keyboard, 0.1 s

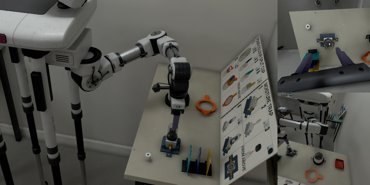R 179 858 996, 0 100 1, 2 -1 100, 74. Base. Camera 1037, 3 59 80, 100 -4 0

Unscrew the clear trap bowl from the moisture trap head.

> d2 f9 w7 e4 x8
